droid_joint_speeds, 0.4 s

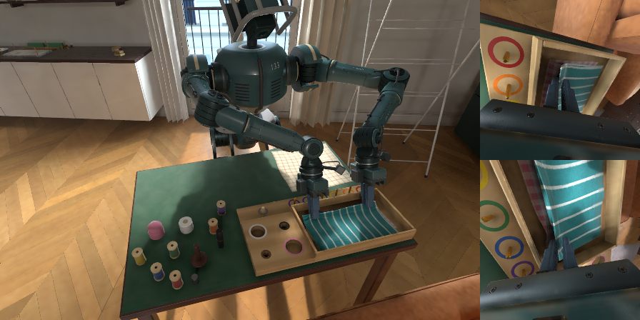R joints 97 -1 -114 75 -103 63 -7, 547 56 34, 41 0 -91, 91 1 41, 11. L joints 90 50 -104 101 66 -62 -30, 549 238 36, 41 0 -91, 91 1 41, 7. Torso joints 287. Base. Camera 1037 -274 666, -78 16 -61, 23 97 -3

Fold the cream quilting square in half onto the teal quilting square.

[0.01, 0.00, 0.00, 0.02, 0.00, 0.01, 0.01, 0.86, 0.01, 0.01, 0.00, 0.02, 0.00, -0.01, 0.00, 0.86, 0.000, 0.000, 0.000, 0.000]
